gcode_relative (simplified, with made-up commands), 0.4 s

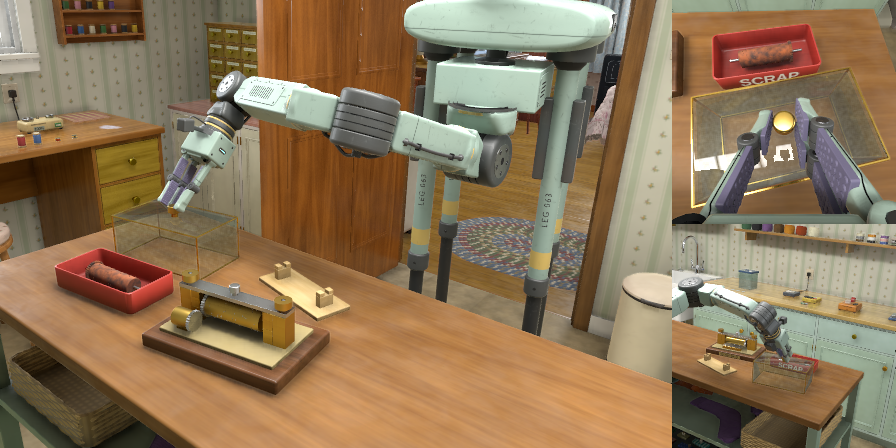R 569 -482 957, 64 -17 -75, -25 -97 0, 23. Base. Camera 1394 254 1331, -84 -41 -36, -44 90 2

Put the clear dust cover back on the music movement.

G91 G1 X14.6 Y19.4 Z43.5 A0.0 B0.0 C0.0 S12.1
